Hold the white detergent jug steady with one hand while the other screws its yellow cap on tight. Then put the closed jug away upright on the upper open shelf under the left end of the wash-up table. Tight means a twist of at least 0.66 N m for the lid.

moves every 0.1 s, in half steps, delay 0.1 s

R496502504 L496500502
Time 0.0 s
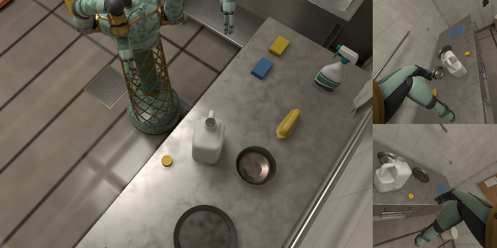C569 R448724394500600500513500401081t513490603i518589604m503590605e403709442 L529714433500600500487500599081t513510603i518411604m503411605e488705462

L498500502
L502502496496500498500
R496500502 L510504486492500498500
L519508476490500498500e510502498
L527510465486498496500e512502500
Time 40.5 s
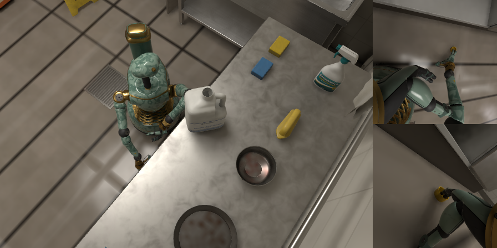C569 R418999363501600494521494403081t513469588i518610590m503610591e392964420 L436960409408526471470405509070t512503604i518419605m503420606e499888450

R489494520510492502500
R487492528514490504500
R483490538518488504500
R479488545518488504500
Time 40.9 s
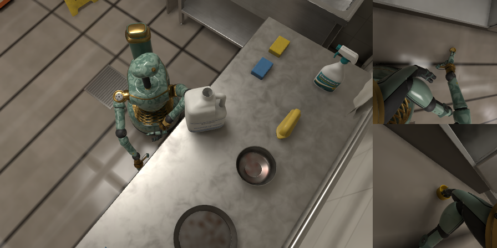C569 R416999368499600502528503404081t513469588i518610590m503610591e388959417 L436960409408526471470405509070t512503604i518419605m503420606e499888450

R477490551518490506500
R479492553516492506500
R481492554514494504500
R483492550512494504500
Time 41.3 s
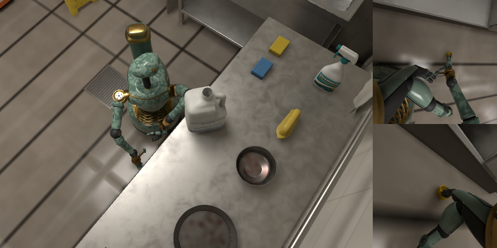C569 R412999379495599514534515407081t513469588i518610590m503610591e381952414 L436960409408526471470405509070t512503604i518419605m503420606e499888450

R485494542508494504500
R489494532506496502500
R494494516506498502500
R498492502
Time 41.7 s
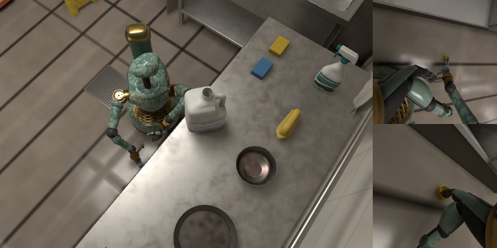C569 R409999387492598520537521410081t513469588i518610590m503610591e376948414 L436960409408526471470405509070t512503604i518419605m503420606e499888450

R502480494500500500500
R504472490498500498500
R509472474492500498500
R515480456486500496500
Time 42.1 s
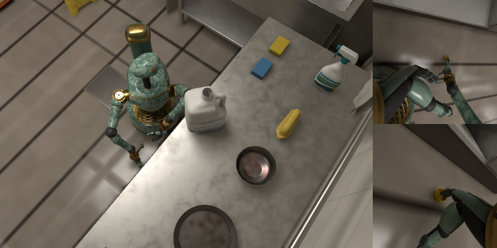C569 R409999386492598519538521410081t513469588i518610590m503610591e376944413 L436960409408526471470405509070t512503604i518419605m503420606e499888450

R522490441480500491500
R526500435476500489500
R521502445478500491500
R513502462484500494500
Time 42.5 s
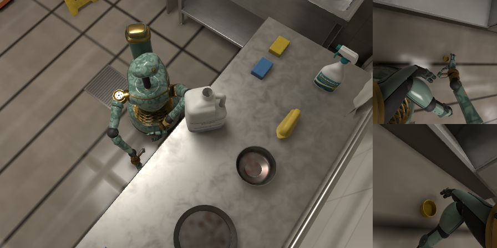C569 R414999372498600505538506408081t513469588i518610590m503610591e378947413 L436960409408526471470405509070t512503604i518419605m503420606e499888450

R507500480
hold
hold
hold
hold
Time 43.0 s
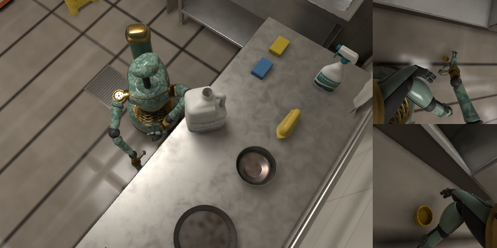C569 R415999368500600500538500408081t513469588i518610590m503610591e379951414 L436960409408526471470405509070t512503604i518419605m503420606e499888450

hold
R500500500
R502500498
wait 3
Rt500500501i500499501
Rt501504505i500494505m500497503
Rt500510509i500487510m500491508
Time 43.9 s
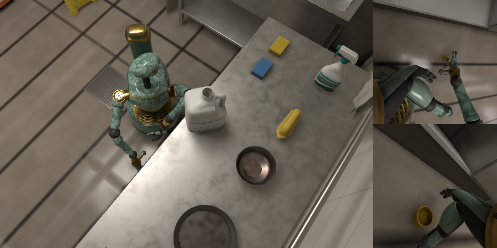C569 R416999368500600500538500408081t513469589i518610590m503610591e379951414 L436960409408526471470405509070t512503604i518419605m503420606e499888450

Rt500516511i500482512m500485511
Rt501516510m500483511
Rt502512507i500490506m500487508
hold
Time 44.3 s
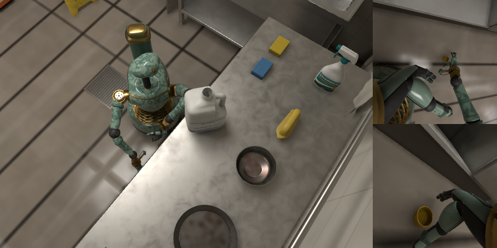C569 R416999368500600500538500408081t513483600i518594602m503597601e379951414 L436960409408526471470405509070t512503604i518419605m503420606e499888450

Rt499503501
hold
R500502502t498508501i500493501m500491500
R500506500t499516502i500488501m500488500
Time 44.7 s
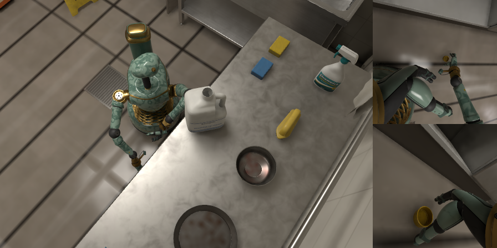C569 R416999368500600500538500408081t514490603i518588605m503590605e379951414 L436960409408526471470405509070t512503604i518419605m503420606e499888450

R500512500t499516501m500489500
R500518500t500513500m500488500
R502522500t500510500i500494499m500488500
R502524500t500512500i500491500m500488500
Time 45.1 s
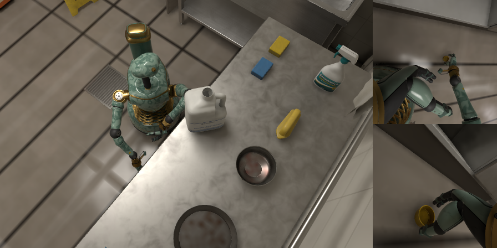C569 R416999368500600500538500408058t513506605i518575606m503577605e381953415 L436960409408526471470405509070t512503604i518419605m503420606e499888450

R502520500t500508500i500490500m500488500
R500514500t500504500i500490500m500495500
Rt500504499i500499499m500499499
R500508502t501518497i500493499m500496499
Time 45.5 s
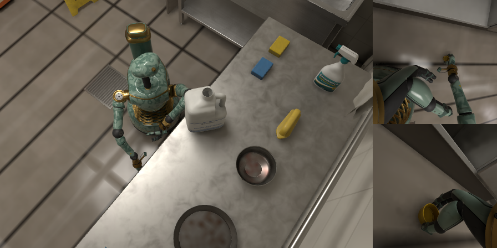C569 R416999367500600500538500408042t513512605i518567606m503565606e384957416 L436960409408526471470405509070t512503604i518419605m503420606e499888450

Rt502530492i499485497m500492498
Rt503533490i499482497m500490498
Rt503534489i499480495m501488497
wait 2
Ri500480496
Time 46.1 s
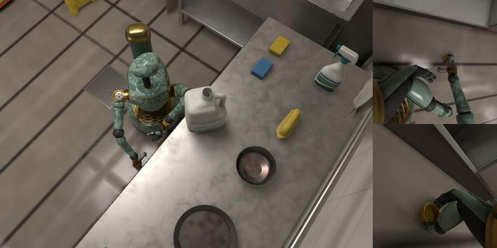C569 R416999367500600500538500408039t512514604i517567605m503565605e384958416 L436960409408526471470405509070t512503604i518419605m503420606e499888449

hold
hold
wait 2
R500500502
R500494502
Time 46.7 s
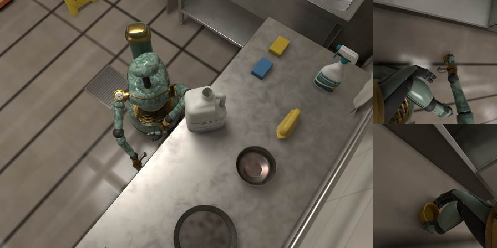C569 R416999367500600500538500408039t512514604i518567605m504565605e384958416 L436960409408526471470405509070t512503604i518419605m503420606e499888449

R500488502
R498478502
R498472502500500498500e488474490
R498468502500500496500
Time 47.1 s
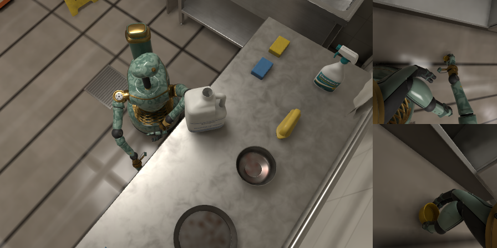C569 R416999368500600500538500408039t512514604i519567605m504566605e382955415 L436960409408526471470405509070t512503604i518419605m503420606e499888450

R496464506502500492500
R492460510504500486500t505533490
R488456514507498476500e440482508
R488452516507498470500e434488516
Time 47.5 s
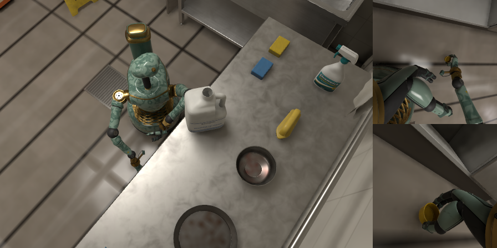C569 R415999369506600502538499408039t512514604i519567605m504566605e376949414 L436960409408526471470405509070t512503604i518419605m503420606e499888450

R486450518509498466500e437486520
R483450520511498464500e445484521
R483452520511498464500
R483452520509500464500
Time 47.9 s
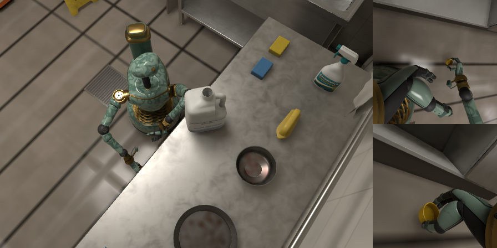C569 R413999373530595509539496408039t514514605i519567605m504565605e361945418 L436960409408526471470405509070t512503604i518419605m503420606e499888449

R483452520509500462500
R485452520511498462500
R487452520511498464500
R489454522511498464500
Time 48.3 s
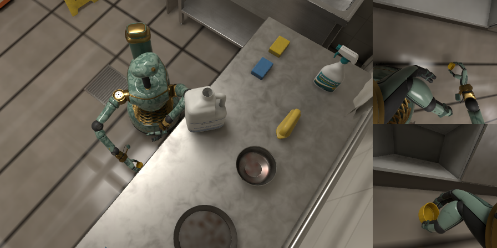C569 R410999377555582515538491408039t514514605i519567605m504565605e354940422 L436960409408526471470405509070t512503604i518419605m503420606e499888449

R493456524511498464500
R497454526511498464500t502532489
R501454528509498464500e482506516
R505456530509498464500e482510518
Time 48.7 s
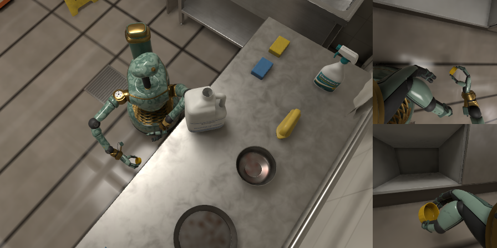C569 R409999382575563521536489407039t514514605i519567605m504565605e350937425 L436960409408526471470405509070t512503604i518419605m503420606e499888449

R509456530511498462500e486510516
R511454530511498462500
R509456530509498464500
R511456530509498464500
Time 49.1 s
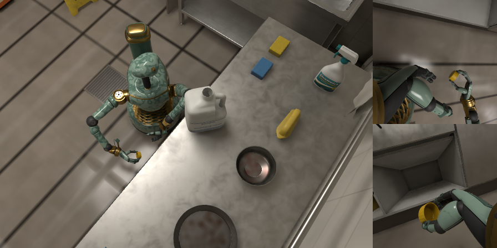C569 R411989388589538526534486407039t514515605i519567605m504566605e346938429 L436960409408526471470405509070t512503604i518419605m503420606e499888449

R511456530511498462500
R511456532511498462500
R511456532509498464500
R513458530509498464500
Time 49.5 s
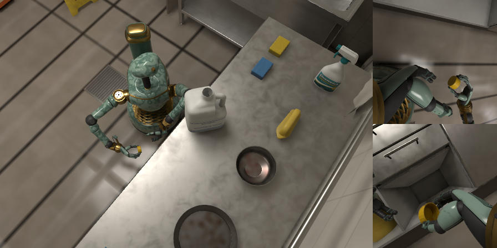C569 R414979395595510529530484406039t514515605i519567605m504566605e344940431 L436960409408526471470405509070t512503604i518419605m503420606e499888449

R515458530509498466500
R517460530509498468500
R525464527507498474500e502516502
R533472525504498482500
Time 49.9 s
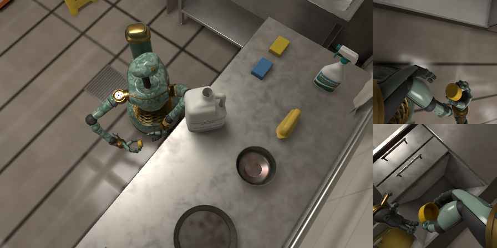C569 R417969402594484530527483405039t514515605i519567605m504566605e343942433 L436960409408526471470405509070t512503604i518419605m503420606e499888449

R539478521502500490500
R544482519502500496500
R542486517500498498500
R538490513
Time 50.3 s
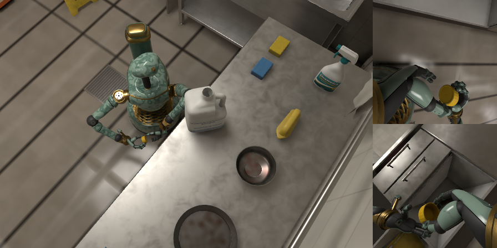C569 R425963406592474529526483405039t514515605i519567605m504566605e345944432 L436960409408526471470405509070t512503604i518419605m503420606e499888449

R530492511
R522494509
R516496506
R512496504
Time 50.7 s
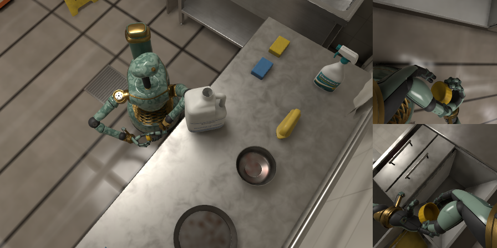C569 R432961408592474530526483405039t514515605i519567605m504566605e347945429 L436960409408526471470405509070t512503604i518419605m503420606e499888449

hold
hold
hold
L502498502t500490500i500508500m500508500
L502496504t500487500i500512500m500511500
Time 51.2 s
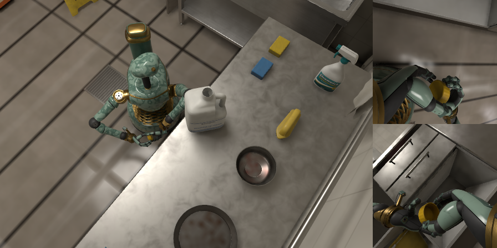C569 R433961409592474530526483405039t514515605i519567605m504566605e348945429 L436960409408526471470405509070t512503604i518419605m503420606e499888449

L502498504t500487500i500512500m500512500
Lt500488500i500511500m500512500
Lt500496500i500505500m500506500
Lt501493500i500503500m500500499
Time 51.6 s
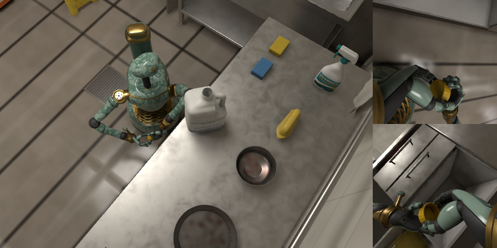C569 R433961409592474530526483405039t513515605i519567605m504566605e348945429 L436960410408526471470405509045t512490604i518432605m503432606e499888450

Lt502481497i500510498m500503498
Lt503469492i499518496m500507497
Lt503469492i499519496m500508498
Lt503467490i499522495m500512498
hold
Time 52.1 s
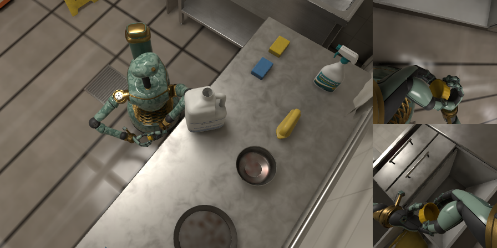C569 R433961409592474530526483405039t513515604i518567605m504566605e348945429 L436960410408526471470405509040t512487604i517434605m503435605e499887450

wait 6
L502500500
hold
hold
Rt502525493i499484497m500490498
Rt500509499i499494500m500497500
Rt500499500i500501500m500501500
Rt500498500i500502500m500502500
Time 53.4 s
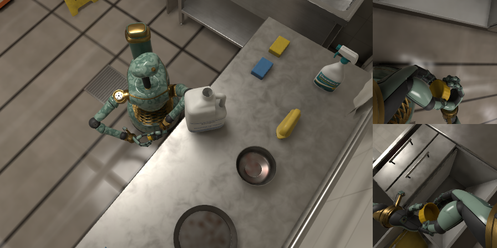C569 R433961409592474530526483405040t513514605i518568605m503566606e348945429 L437960410408526471470405509039t511487604i517435605m503435605e499888450

Rt500497500i501503500m500503500
Rt500496500i500504500m500504500
Rt500487500i500512500m500512500
Rt500485500i500513500m500514500
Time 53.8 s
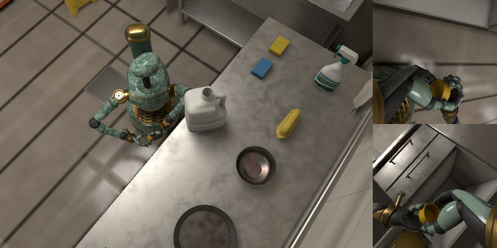C569 R433961409592474530526483405049t513510605i518572606m503570606e348945429 L437960409408526471470405509039t512487604i517434605m503435605e499888450

Rt500489500i500508500m500509500
Ri500501499m500503499
Ri499498500
hold
R500500500
R496502500
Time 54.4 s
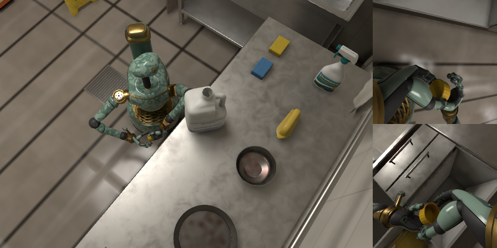C569 R433961409592474530526483405072t513497605i518582605m503581605e348945429 L437960409408526471470405509040t512487605i517434605m503435605e499888450

R490504498
R482506496
R474506493
R468508489
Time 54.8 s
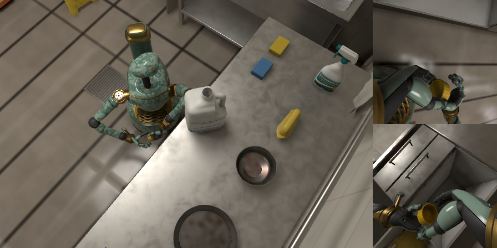C569 R431962408592474530526483405072t513497605i517581606m503581605e347945429 L437960409408526471470405509040t512487604i517434605m503435605e499888450

R466510489
R468508489
R472508491
R480506495
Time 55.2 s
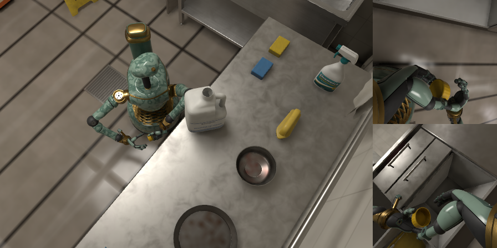C569 R424964406592474530526483405072t513497605i517581606m503581605e345944431 L437960409408526471470405509040t512487604i517434605m503435605e499888450

R488502496
hold
R500500500
R500500502
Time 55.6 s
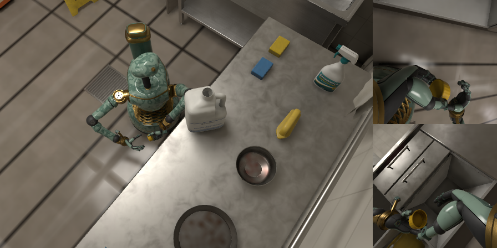C569 R421964405592474530526483405072t513497605i517581606m503581605e344943432 L437960409408526471470405509040t512487604i517434605m503435605e499888450

hold
hold
R502496500 L500496500
R502490500e498496504 L500490500e502494498
R500484500e498488504 L500484502e502486496
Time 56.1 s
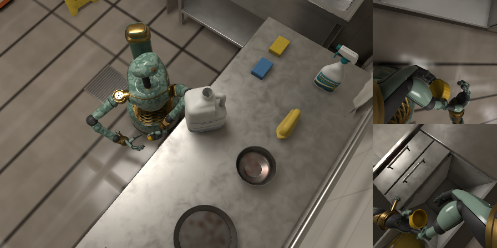C569 R421964405592474530526483405072t513497605i517581606m503581605e344943432 L437959409408526471470405509040t512487604i517434605m503435605e499888450

R500478502e500478500 L500478502e500478496
R500472502e502472498 L502472500e500474496
R500466500e502466498 L502466500e500466496
R500460500e502460498 L500460502e500462496
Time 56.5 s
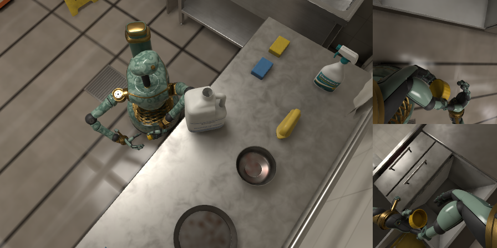C569 R421958405592474530526483405072t513497605i517581606m503581605e344939433 L437953409408526471470405509040t512487604i517434605m503435605e500883450

R500454502e500456500 L500454502e502460500
R500448502e496454502 L502448502e506460504
R502448500e498454502 L502450500e506460504
R502456500e500458500 L500456500e502462498
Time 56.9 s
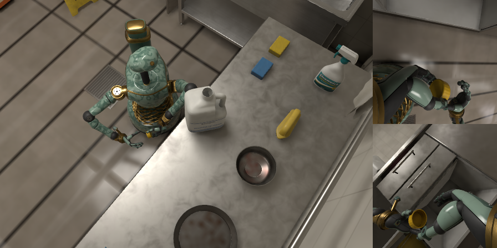C569 R420948405592474530526483405072t513497605i517581606m503581605e343929433 L437943409408526471470405509040t512487604i517434605m503435605e500874451

R500462502e502462498 L500462502e500462496
R500462502e502462498 L500462502e500462496
R502458502e502460498 L500460502e500462496
R502458500e502458498 L502458500e500460496
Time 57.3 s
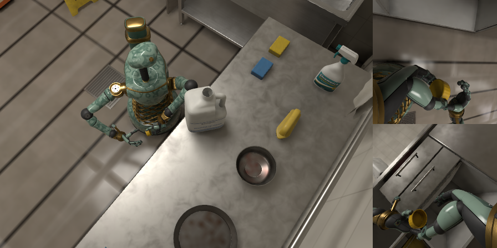C569 R420939405592474530526483405072t513497605i517581606m503581605e343920433 L437934409408526471470405509040t512487604i517434605m503435605e500865451

R500458500e502458498 L502458502e500460496
R500456502e500458500 L500458502e500460498
R500458502e500460500 L500460502e500462498
R502462502e502462498 L502460500e500462496
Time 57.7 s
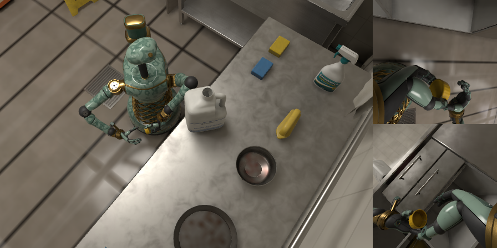C569 R420930405592474530526483405072t513497605i517581606m503581605e343911433 L437925409408526471470405509040t512487604i517434605m503435605e500855451

R502458500e502460498 L502458500e502460496
R500454500e500456498 L500456502e502460498
R500456502e500458498 L500458502e502462498
R502460502e502460498 L500460502e500462498
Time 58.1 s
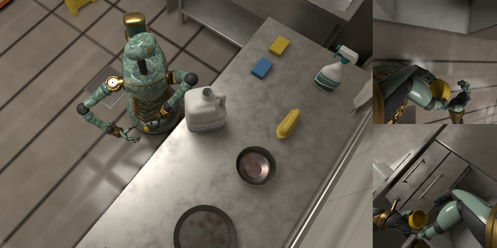C569 R420920405592474530526483405072t513497605i517581606m503581605e343902433 L437915409408526471470405509040t512487604i517434605m503435605e501846451

R502460502e502462498 L502460502e500462496
R500460502e502460498 L502460502e500460496
R500458502e502458498 L500458502e500460496
R502458500e502458498 L500458502e500460496
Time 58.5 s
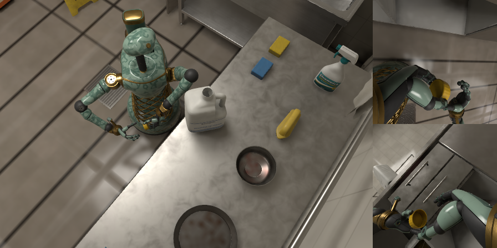C569 R420912405592474530526483405072t513497605i517581606m503581605e343893433 L437907409408526471470405509040t512487604i517434605m503435605e501837451

R502456500e500458498 L502456500e502460498
R500458502e500458500 L502458502e502462498
R500460502e502460498 L500460502e500462496
R500458502e502460498 L500460502e500462496
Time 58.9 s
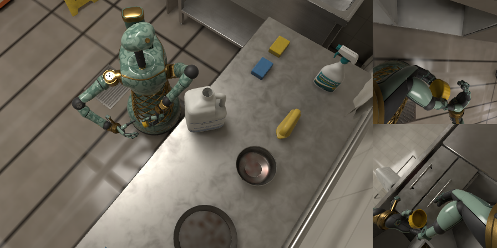C569 R420902405592474530526483405072t513497605i517581606m503581605e343883433 L437897409408526471470405509040t512487604i517434605m503435605e501828451

R502460502e502460498 L502460502e500462496
R502458502e502460498 L502458502e502462496
R502456500e502458498 L500458502e500460496
R500458500e502458498 L500458502e500460496
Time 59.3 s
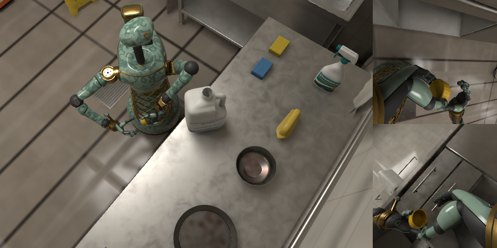C569 R421893405592474530526483405072t513497605i517581606m503581605e343874433 L437888409408526471470405509040t512487604i517434605m503435605e501819451

R500460502e502460498 L502460502e500460496
R502458502e502458498 L502458502i499522494m502510497e502460496
R502456502e502458498 L500456502e500460496
R502456502e502458498 L500458502e500460496
